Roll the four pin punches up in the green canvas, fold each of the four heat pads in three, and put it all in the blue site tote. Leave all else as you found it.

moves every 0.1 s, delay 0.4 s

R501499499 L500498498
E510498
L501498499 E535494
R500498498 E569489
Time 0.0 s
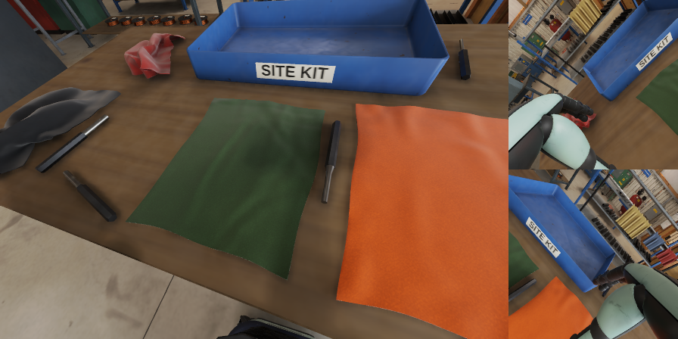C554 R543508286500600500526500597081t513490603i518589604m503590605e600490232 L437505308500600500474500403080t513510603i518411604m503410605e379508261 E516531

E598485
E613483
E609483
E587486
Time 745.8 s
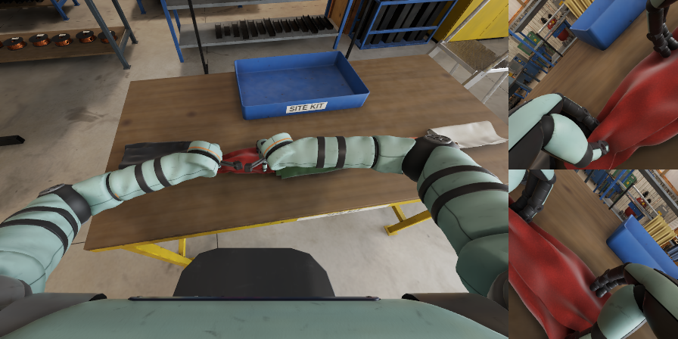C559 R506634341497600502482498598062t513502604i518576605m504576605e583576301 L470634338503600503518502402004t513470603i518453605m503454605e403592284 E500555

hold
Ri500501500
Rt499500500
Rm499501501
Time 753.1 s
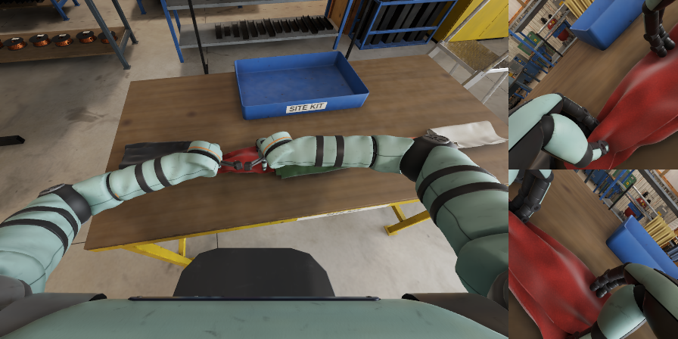C559 R506634343497600502482497598063t513500604i517576605m503576605e582576302 L470634338503600503518502402004t513470603i518453605m503454605e403592285 E500555

Ri501501499
hold
hold
hold
Ri500499501
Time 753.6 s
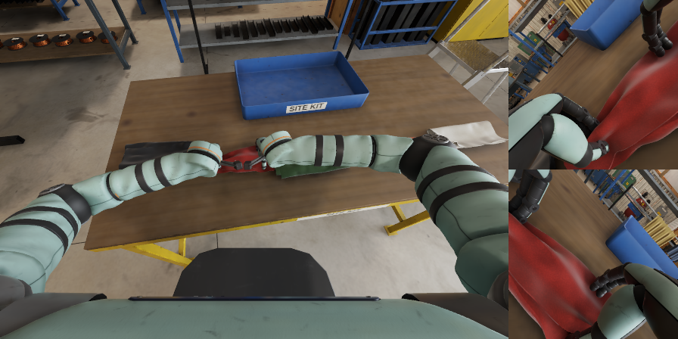C559 R505634343497600502482497598062t512502604i518577605m503577605e582576302 L470634338503600503518502402004t513470603i518453605m503454605e403592285 E500555

hold
Rm500502501
hold
Ri499500500
Rt501502501
hold
hold
hold
Rt501501500
hold
hold
hold
Rm500502500
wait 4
R500501500
Ri501500500m500501501
R500502500
Rt501501500
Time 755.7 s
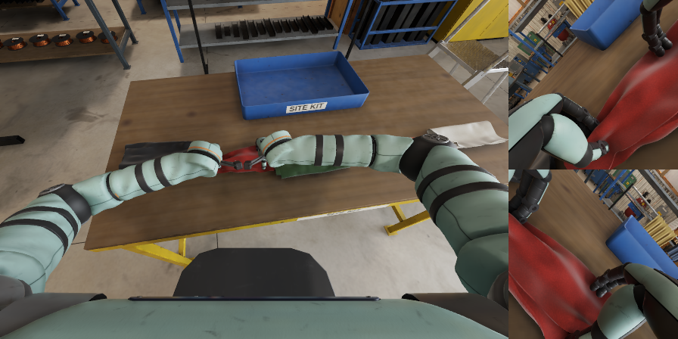C559 R505634344497600502482497598062t513502605i517577605m503577605e582576302 L470634338503600503518502402004t513470603i518453605m503454605e403592285 E500555

hold
hold
hold
Rt501501500m500502500
hold
hold
Ri499500500
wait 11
Ri501500499
hold
hold
hold
hold
Ri499500501
hold
hold
hold
hold
hold
hold
hold
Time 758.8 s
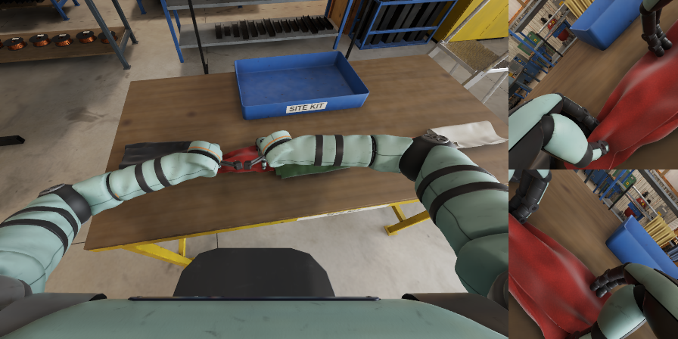C559 R505634344497600502482497598062t513502604i518577605m503577605e582576302 L470634338503600503518502402004t513470603i518453605m503454605e403592285 E500555

hold
hold
Ri501500500
Rm499501501
hold
hold
Rt501502501
hold
Ri500500499
Rm500502500
Ri499500500
Rt501501500
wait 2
Rt501501499
R501502500499500500500
R501501500498500500500
R500501500498500499500t501501500
R500502500498500499500t500499500
hold
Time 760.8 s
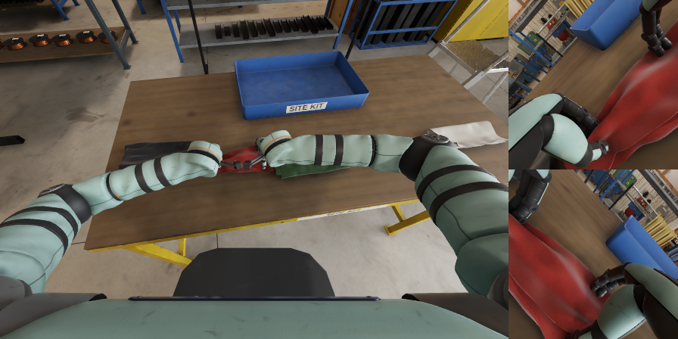C559 R505634344497600502482497598062t513502605i517577605m503577605e582576302 L470634338503600503518502402004t513470603i518453605m503454605e403592285 E500555

R501501499i501500500
Rm500502501
hold
hold
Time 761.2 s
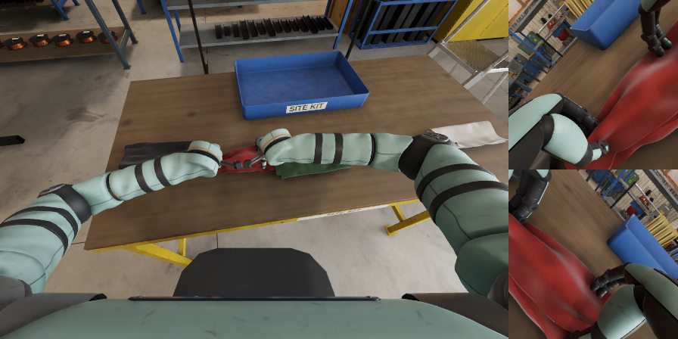C559 R505634344498600500482499598061t513503604i517576605m503577605e582575302 L470634338503600503518502402004t513470603i518453605m503454605e403592285 E500555

R500501500m500501501
hold
hold
hold
R500501499
hold
hold
Ri499500500
R500500499
hold
R500501500
hold
Rm500502500
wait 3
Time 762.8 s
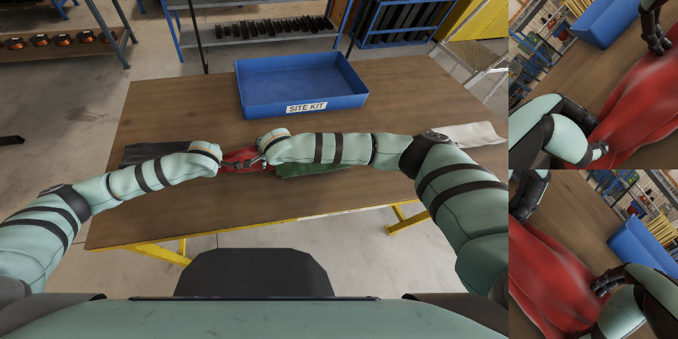C559 R505634344498600500482500598062t513502604i517577605m504577606e582575302 L470634338503600503518502402004t513470603i518453605m503454605e403592284 E500555

hold
hold
hold
hold
hold
hold
hold
hold
hold
hold
hold
hold
hold
Rm499502500
hold
hold
R501501499
Ri501500500
Rm500501501
hold
hold
hold
hold
hold
hold
R500501500
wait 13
R501500499
hold
Rm500501500
hold
hold
R500501500
hold
R500501499
hold
Ri499500500
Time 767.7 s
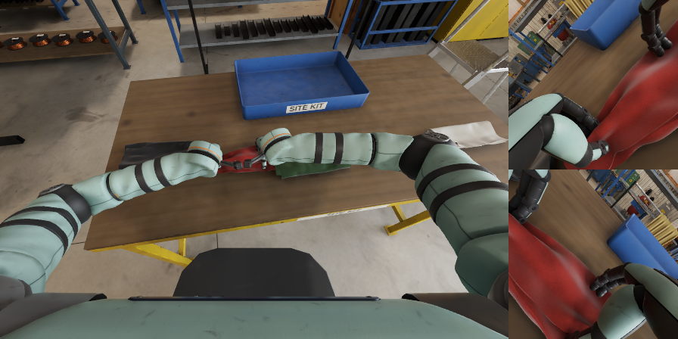C559 R505634344498600500482500598062t513502604i518577605m504577605e582575302 L470634338503600503518502402004t513470603i518453605m503454604e403592284 E500555

hold
hold
Rm500500501
hold
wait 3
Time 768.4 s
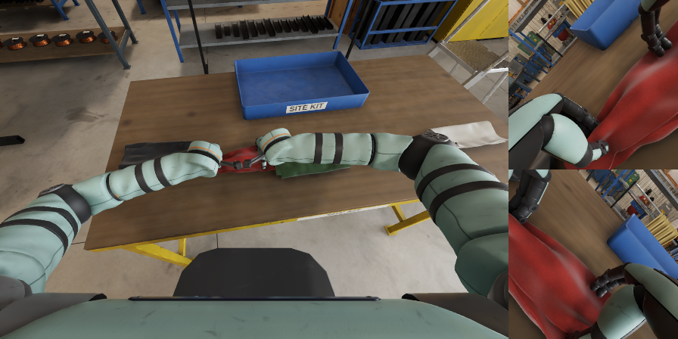C559 R505634344498600500482500598062t513502604i517577605m503577605e582575302 L470634338503600503518502402004t513470603i518453605m503454604e403592284 E500555

hold
hold
R500499500500500500500
hold
hold
hold
R500499500500500500500m500501500
hold
hold
R500499499
hold
Rm500501499
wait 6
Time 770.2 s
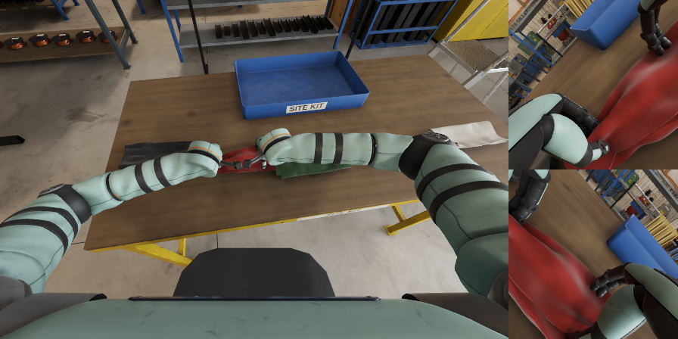C559 R505634343498600500482499598062t513502604i517577605m503577605e582575302 L470634337503600503518502402004t513470603i518454605m503454604e403592284 E500555

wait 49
R501499499499500500500
R501498499
R500496500
hold
hold
R500499499
hold
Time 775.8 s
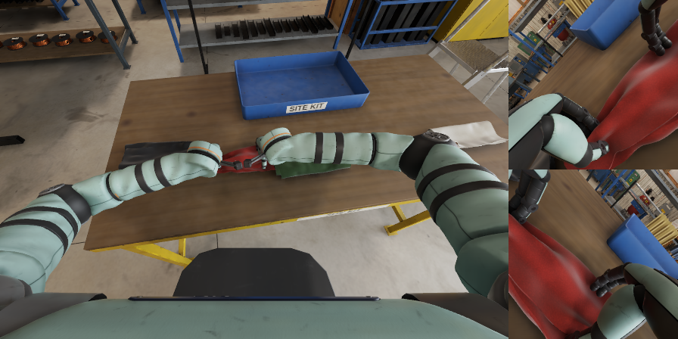C559 R506634343498600500482500598062t513502604i517577605m503577605e582575302 L470634337503600503518502402004t513470603i518454605m503454604e403592284 E500555

hold
hold
hold
hold
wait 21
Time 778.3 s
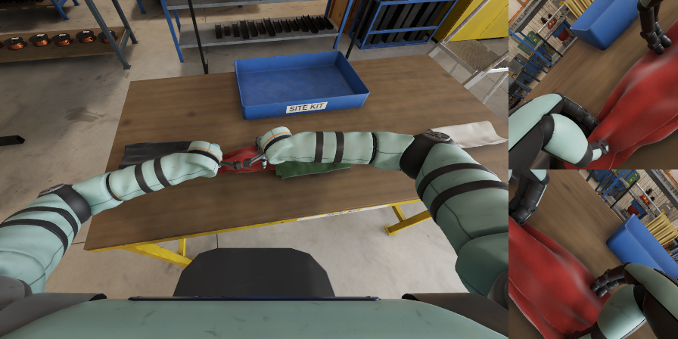C559 R505633343498600499482500598062t513502604i517577605m503577605e582575302 L470634337503600503518502402004t513470603i518454605m503454604e403592284 E500555

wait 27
Rt499497500i501503500m500502500
hold
hold
Ri500501500
hold
hold
hold
hold
Rt500505500i500495500m500496500
Rt501514501i500492501
Rt501526499i499484500m500491500
Rt502532495i499480499m500488499
Rt501521496i500486498
Ri500490498m500489499
Rt500500501m500491500
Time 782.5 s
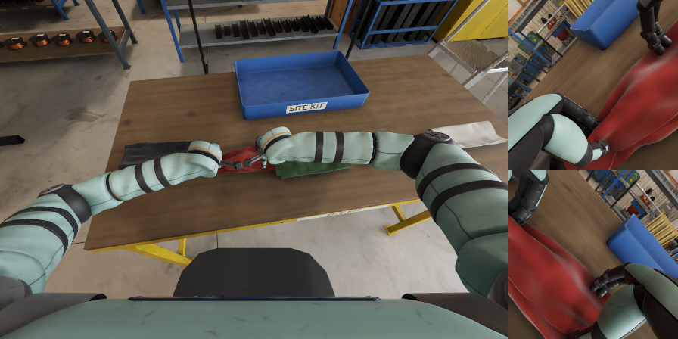C559 R505633343498600499482500598056t513507605i518574606m504576605e582575302 L470634337503600503518502402004t513470603i518454605m503454604e403592284 E500555

Rt499495502i500499500m500494501
Ri500501501m500497501
Rt499496502m500498501
Rt499497501
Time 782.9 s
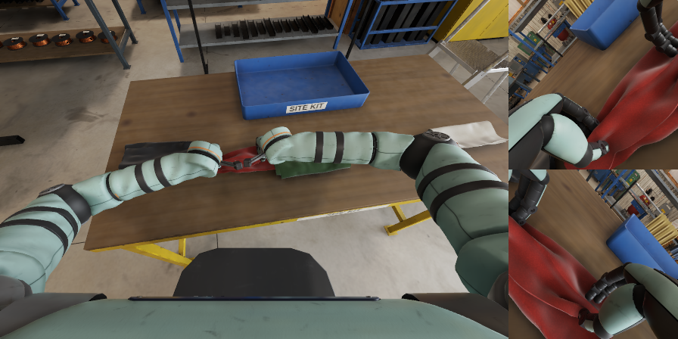C559 R505633343498600499482500598016t514531601i517557604m504563604e582575302 L470634337503600503518502402004t513470603i518454605m503454604e403592284 E500555

hold
Rm500499500
Rt500499500
hold
hold
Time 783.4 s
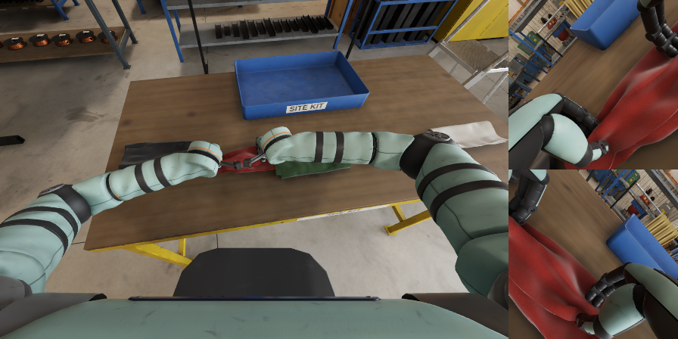C559 R505633343498600499482500598019t513525604i517557605m504558605e582575302 L470634337503600503518502402004t513470603i518454605m503454604e403592284 E500555

Rt500499500
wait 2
Rt500497501i500503501m500502501
Rt500488502i501511502m500511501
Rt500477501i500521501m500517501
Rt500476500i500521500m500521500
Rm500516499
hold
Ri500502499
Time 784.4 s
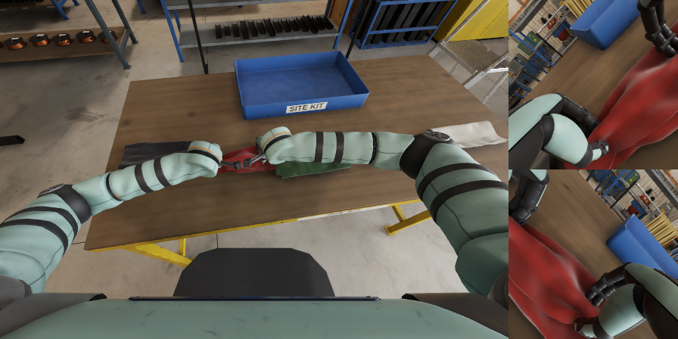C559 R505633343498600499482500598033t512518605i518563606m504563606e582575302 L470634337503600503518502402004t513470603i518454605m503454604e403592284 E500555

hold
R500498500
hold
R500498499
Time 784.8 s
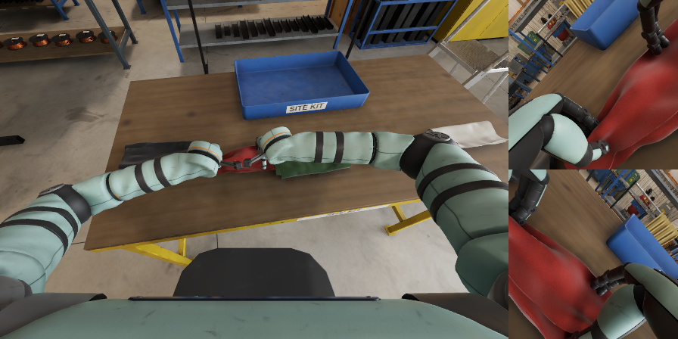C559 R505633343498600499482500598071t512498605i517581606m503581605e582575302 L470634337503600503518502402004t513470603i518454605m503454604e403592284 E500555

R500498499
R500498500
R500497500
R500496499
R501495497
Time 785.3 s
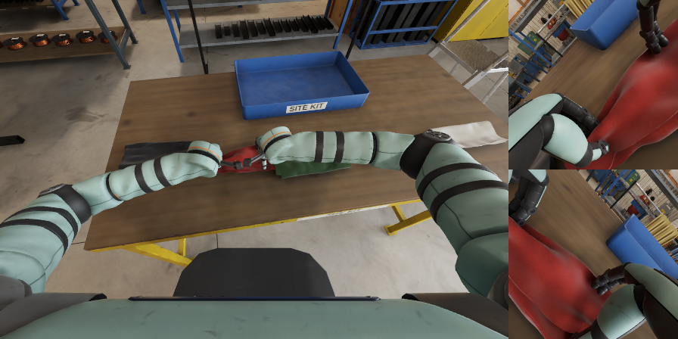C559 R505633343498600499482500598072t512497605i518581605m503582605e582574302 L470634337503600503518502402004t513470603i518454605m503454604e403592284 E500555

R501494496
R501494496
R501495495
R501496495
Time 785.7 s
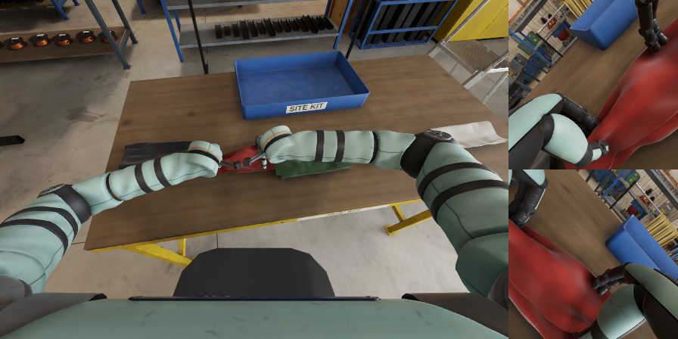C559 R506632343498600499482500598072t512497605i518581605m503582605e582574302 L470634337503600503518502402004t513470603i518454605m503454604e403592284 E500555

R500497496
R500498498
R500499499
hold
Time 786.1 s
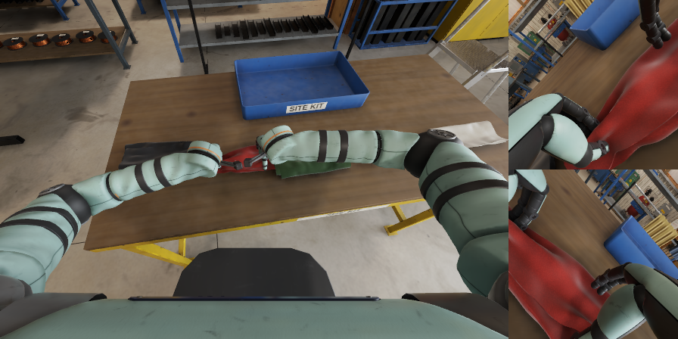C559 R506630341498600500482500598072t512497605i518581605m503582605e583573302 L470634337503600503518502402004t513470603i518454605m503454604e403592284 E500555

R500499499
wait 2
R500499501t500504500i500496500m500495500
R500500503500500501500
R499501504501500501500t500504500m500496500
R499501504t500503500i500497500
R499502502t500512501i500491501m500496500
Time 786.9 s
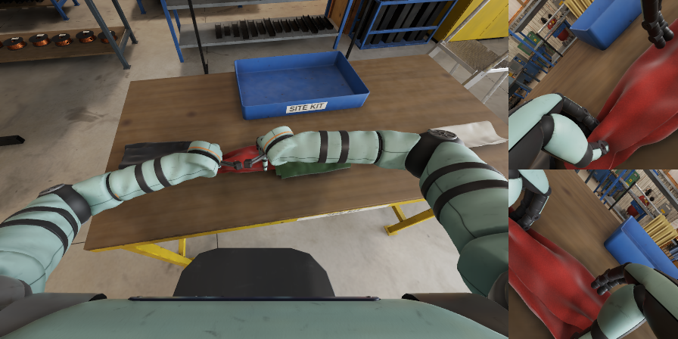C559 R506630340498600499482500598072t512497605i518581605m503582605e583573302 L470634337503600503518502402004t513470603i518454605m503454604e403592284 E500555

R500503501t500500499i501500500m499500500
R500503500t500498500i500502500m500501500
R500503500t500495499m500502500
R500502500
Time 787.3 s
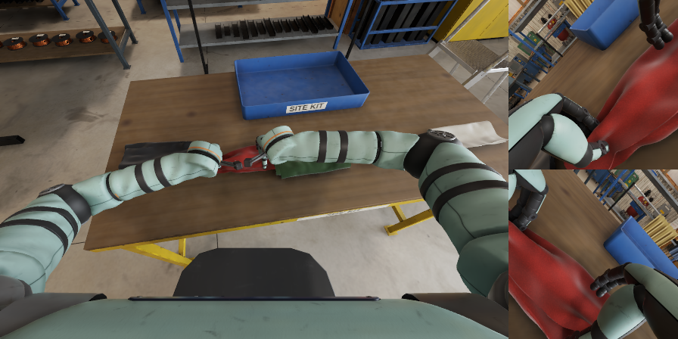C559 R506630342497600500482499598063t513501605i517577605m504577605e583574302 L470634337503600503518502402004t513470603i518454605m503454604e403592284 E500555

R500501499
hold
R500500499
hold
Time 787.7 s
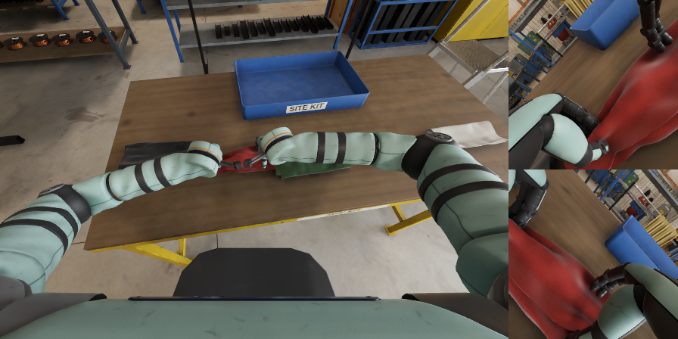C559 R506632343497600500482499598062t512502605i518576605m503577605e583575302 L470634337503600503518502402004t513470603i518454605m503454604e403592284 E500555

hold
hold
hold
R500501500
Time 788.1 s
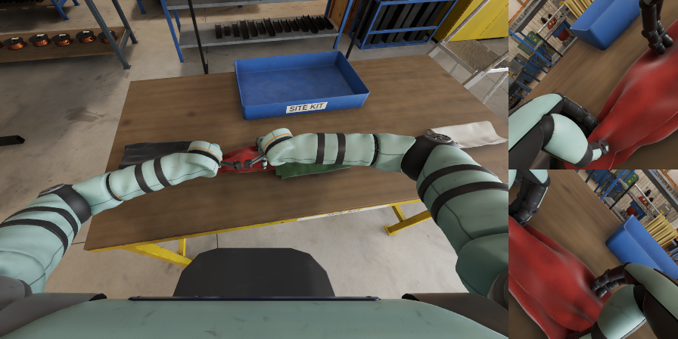C559 R506633343497600500482499598063t512502604i518577605m503577605e583575301 L470634337503600503518502402004t513470603i518454605m503454604e403592284 E500555

R500502500
R500502499
R500502499
R500502500
R500502500
hold
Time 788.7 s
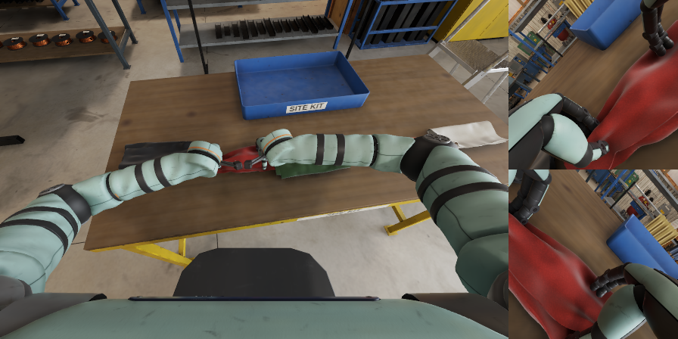C559 R506634343497600500482499598063t512502604i518577605m503577605e582576301 L470634337503600503518502402004t513470603i518454605m503454604e403592284 E500555

hold
hold
hold
hold
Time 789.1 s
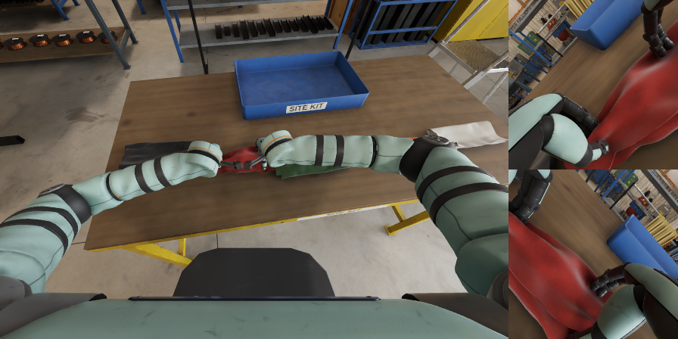C559 R505634343497600501482498598063t512502604i517577605m503577605e582576301 L470634338503600503518502402004t513470603i518454605m503454604e403592284 E500555

Rt500506500i500496500m500495501
hold
Rt500506500i500496500
Rt500505500i500495500m500495500
Rt500505500m500495500
Rt500505500i500495500m500495500
Rt500505500i500495500m500495500
hold
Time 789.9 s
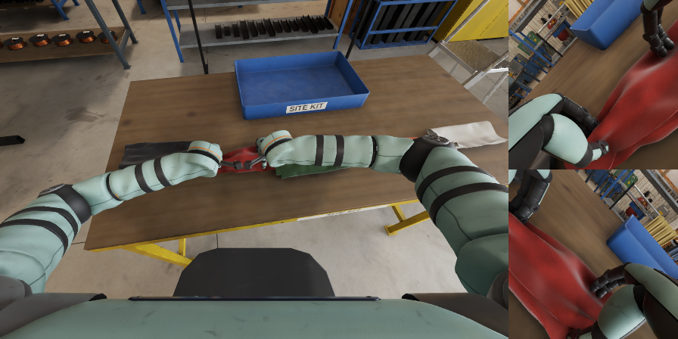C559 R505634343497600501482498598055t513507604i517574605m503575605e582576301 L470634338503600503518502402004t513470603i518454605m503454604e403592284 E500555

Rt500504500i500495500m500495500
Rt500504500i500495500
Rm500495501
Rt500504500i500495500
Rt500504500i500495500m500496501
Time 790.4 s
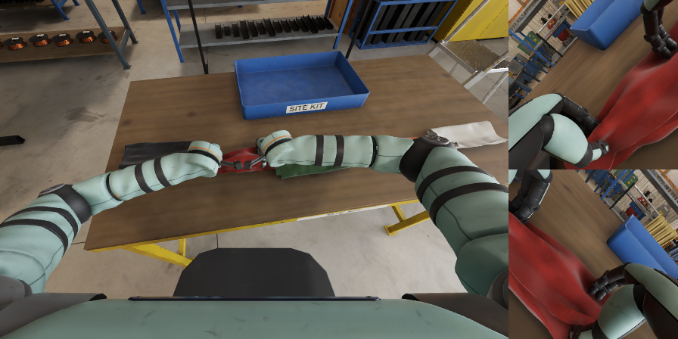C559 R505634343497600501482498598045t513512604i517569605m503571605e582576301 L470634338503600503518502402004t513470603i518454605m503454604e403592284 E500555

Ri500495500m500495500
R501501498t500504500i500495500m500495500
Ri500494500m500495500
R500502499t500504500i500494500m500495500
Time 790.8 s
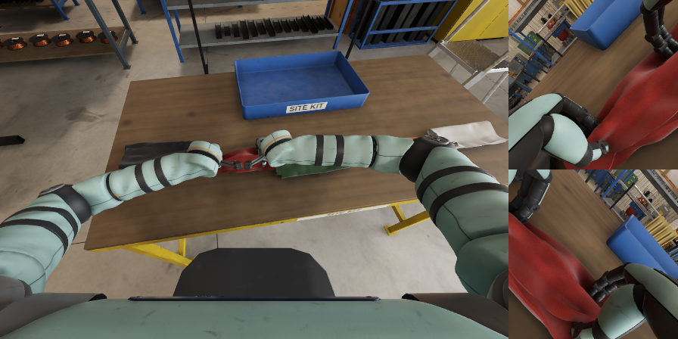C559 R505634343497600501482498598038t513515604i517565605m503567605e582576301 L470634338503600503518502402004t513470603i518454605m503454604e403592284 E500555

Rt500504500i500494500m500495500
Rt500504500i500493500m500495500
Rt500504500i501493499m500495500
R501501499t500504500i500492499m500495500
